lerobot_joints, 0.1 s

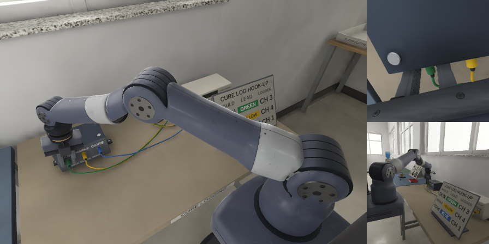R joints -40 77 28 5 65 39, 590 462 56, 7 17 -98, -2 -99 -17, 24. Torso joints 532. Base. Camera -19 364 645, 64 -40 -66, -53 -85 -1
{"j1.pos": -39.6, "j2.pos": 77.5, "j3.pos": 28.0, "j4.pos": 5.2, "j5.pos": 65.1, "j6.pos": 39.1, "grip.pos": 22, "t1.pos": 532.4, "forward.pos": 0.0, "left.pos": 0.0, "turn_left.pos": 0.0}

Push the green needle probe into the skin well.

{"j1.pos": -39.6, "j2.pos": 75.8, "j3.pos": 29.5, "j4.pos": 5.2, "j5.pos": 65.2, "j6.pos": 39.2, "grip.pos": 22, "t1.pos": 532.5, "forward.pos": 0.0, "left.pos": 0.0, "turn_left.pos": 0.0}
